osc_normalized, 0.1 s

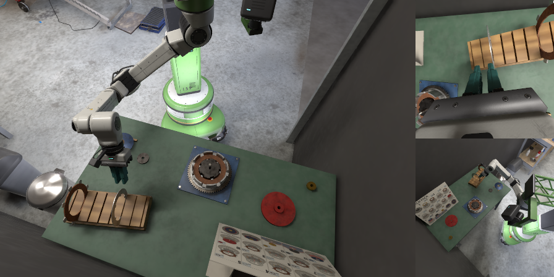R 778 -387 187, 50 -10 -86, -33 -94 -8, 16. Base. Camera 1136 -158 970, -49 13 -86, 24 97 1

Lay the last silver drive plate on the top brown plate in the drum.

[0.026, -0.035, -0.035, -0.027, 0.013, 0.007, 0.65, 0.000, 0.000, 0.000]
